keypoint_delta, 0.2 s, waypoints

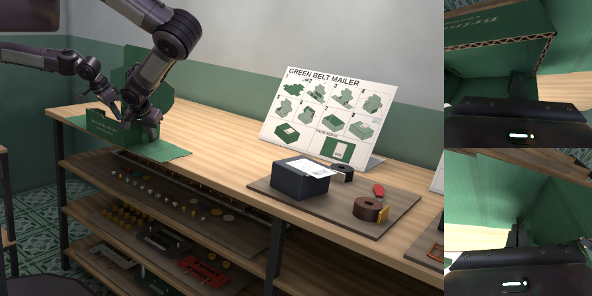R -206 450 1365, 19 83 53, -93 -1 36, 2. L -350 434 1508, 42 86 28, -56 1 83, 0. Base. Camera 1282, 3 33 94, 100 -8 0

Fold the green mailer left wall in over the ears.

R500507498498498503506498500 L522500500489501508492501511 B500500500
